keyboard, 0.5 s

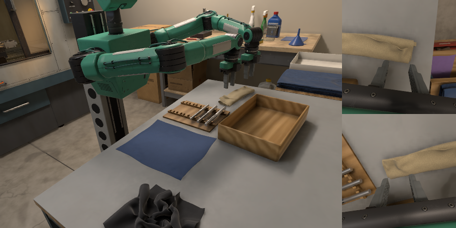R 265 416 1039, -1 100 -1, 76 1 65, 40. L 395 414 1153, 0 100 -1, 76 0 65, 40. Base. Camera 514, -3 48 88, 100 6 0

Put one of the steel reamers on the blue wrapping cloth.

R> a26 r5 s25 e11
